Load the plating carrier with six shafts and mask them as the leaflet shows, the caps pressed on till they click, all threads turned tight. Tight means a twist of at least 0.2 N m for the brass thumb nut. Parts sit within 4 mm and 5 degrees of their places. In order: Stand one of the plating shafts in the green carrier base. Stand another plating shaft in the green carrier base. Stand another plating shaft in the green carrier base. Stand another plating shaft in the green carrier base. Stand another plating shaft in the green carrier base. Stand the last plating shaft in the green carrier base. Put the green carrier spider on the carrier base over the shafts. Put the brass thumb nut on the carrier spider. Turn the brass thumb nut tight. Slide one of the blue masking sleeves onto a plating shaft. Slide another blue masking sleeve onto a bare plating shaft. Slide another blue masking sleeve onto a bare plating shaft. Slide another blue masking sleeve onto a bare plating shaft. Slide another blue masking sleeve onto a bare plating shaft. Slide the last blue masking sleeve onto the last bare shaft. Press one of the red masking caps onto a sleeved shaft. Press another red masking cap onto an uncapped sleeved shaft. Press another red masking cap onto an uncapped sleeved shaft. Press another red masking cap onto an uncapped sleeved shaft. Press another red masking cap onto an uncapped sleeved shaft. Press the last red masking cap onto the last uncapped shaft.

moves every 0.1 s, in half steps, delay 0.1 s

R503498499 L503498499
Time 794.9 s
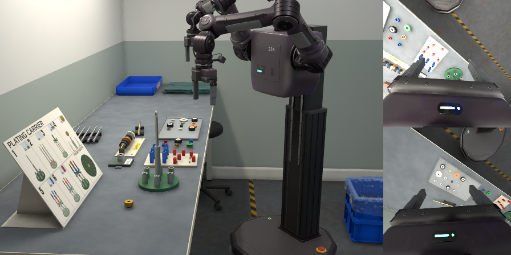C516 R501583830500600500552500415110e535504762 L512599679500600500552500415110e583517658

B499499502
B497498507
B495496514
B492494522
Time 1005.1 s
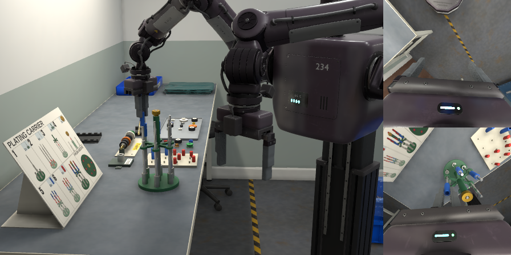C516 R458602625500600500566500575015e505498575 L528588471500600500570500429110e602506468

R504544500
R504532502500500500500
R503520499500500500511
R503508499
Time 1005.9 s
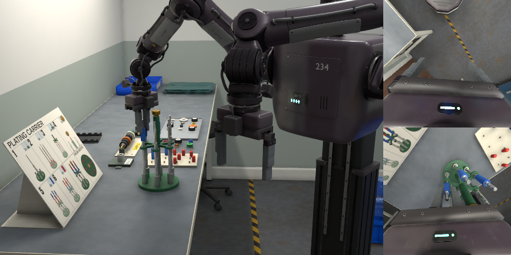C516 R458612625500600500566500575026e501502575 L528588471500600500570500429110e602506468

hold
hold
R504486500
R504470502
R500452504
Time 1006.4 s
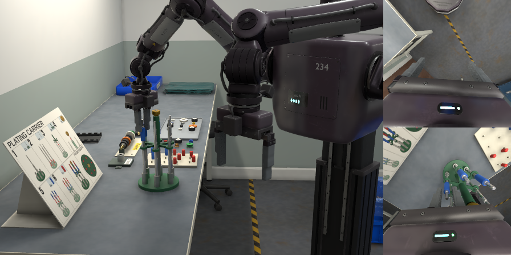C516 R458609625500600500566500575026e502501575 L527588471500600500570500429110e602506468

R494442508500502500500
R478450520500504500500
R464466535500508500500
R446492553500512500500
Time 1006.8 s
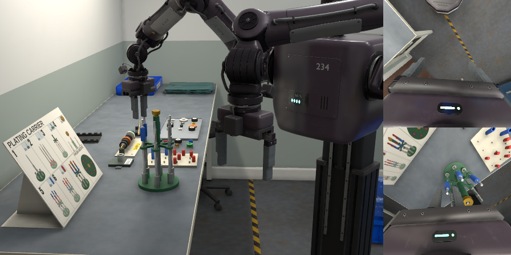C516 R453599629500600500568500573026e503497580 L528588471500600500570500429110e602506468

R435512565500516500500
R441526571500516500500
R458534573500516500500
R487542574501518503500
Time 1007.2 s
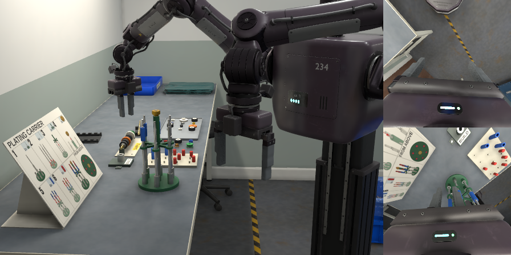C516 R440604645501600500577500564026e494503597 L527588471501600500570500429110e602506468

R512548576501518503500
R530552576501516503500
R540556579500516500500
R545558579500518500500
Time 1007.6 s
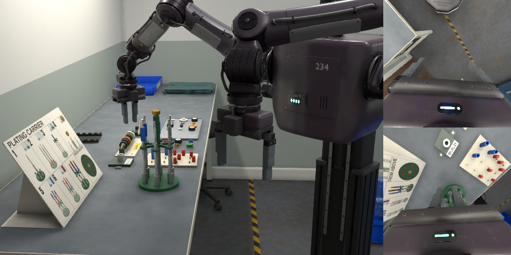C516 R445616662500600500584500554026e489510609 L528588471500600500570500429110e602506468

R545560579502518501500
R546560580502516501500
R545558579500516500500
R540556570499516502500
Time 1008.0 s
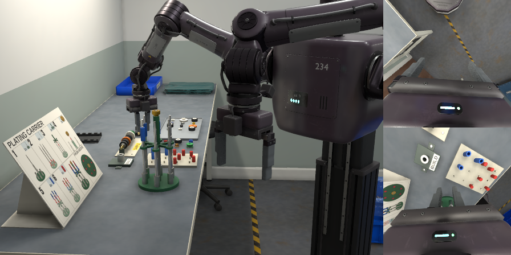C516 R454630679500600500591500542026e487520622 L528588471500600500570500429110e602506468

R535552559501512503500
R526544541502508501500
R515536523500506500500
R508524511
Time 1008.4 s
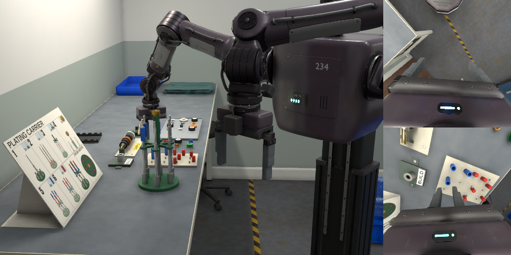C516 R460640689500600499594500535026e488527632 L528588471500600500570500429110e602506468

R504514502
R503504499502500501500
hold
hold
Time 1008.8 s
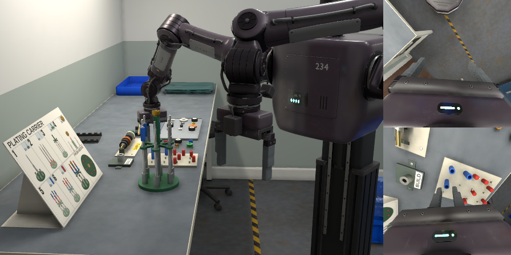C516 R460642689500600500594500535026e488528633 L528588471500600500570500429110e602506468

hold
R502498501
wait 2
R503504499
R501510498
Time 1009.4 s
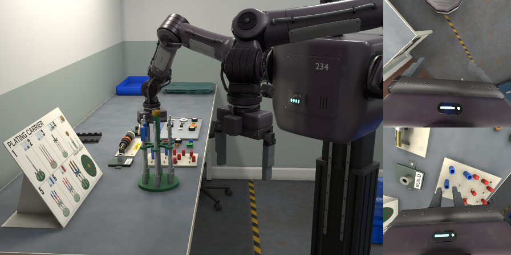C516 R460643689500600500594500535026e488528633 L528588471500600500570500429110e602506468

R501518498
R501526498
R503530499
R503530499
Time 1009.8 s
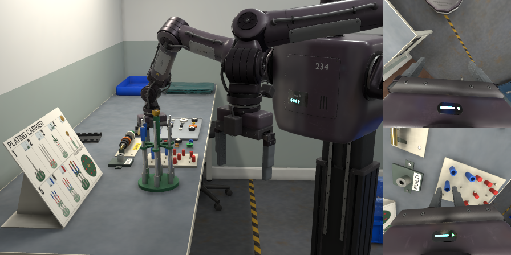C516 R460649689500600500594500535026e488532635 L528588471500600500570500429110e602506468

R503522499
R503512499
R503504499
hold
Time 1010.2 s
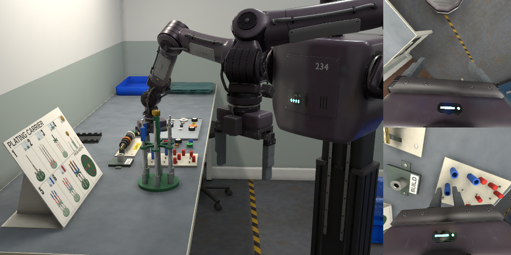C516 R460652689500600500594500535026e488534636 L528588471500600500570500429110e602506468

hold
R502498501500500500474
hold
hold
hold
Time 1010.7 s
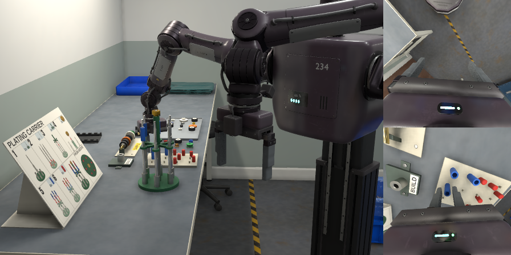C516 R459653689500600500594500535017e488534636 L528588471500600500570500429110e602506468

hold
hold
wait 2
R503486499
R505472496
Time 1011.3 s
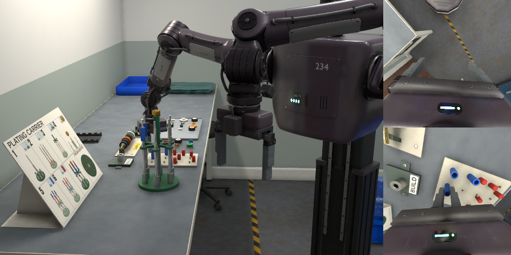C516 R460652689500600500594500535015e488533636 L528588471500600500570500429110e602506468

R509452487500498500500
R513436475
R518422460500496500500
R526414446
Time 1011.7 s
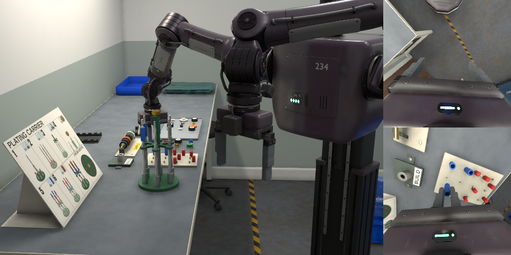C516 R462639684499600500593500537015e487524626 L528588471500600500570500429110e602506468

R530410437498494499500e512428425
R532408433498494499500
R533410432499494497500
R532412429499494497500
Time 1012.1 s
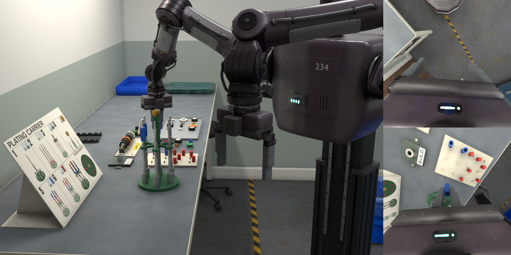C516 R468619669500600500591500540015e490508608 L528588471500600500570500429110e602506468

R533414427498494499500
R534416425498494499500
R536420422500494500500
R537424420500494500500
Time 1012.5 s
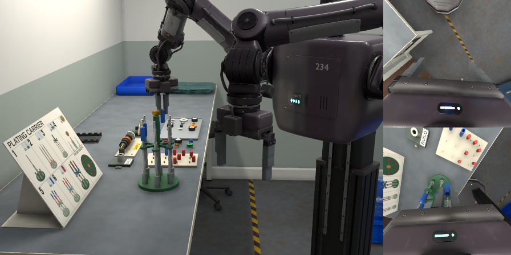C516 R475601653499600501590501544015e500498588 L528588471501600500570500429110e602506468

R535430423498494499500
R533442432499494497500
R526464450499496497500
R516484468
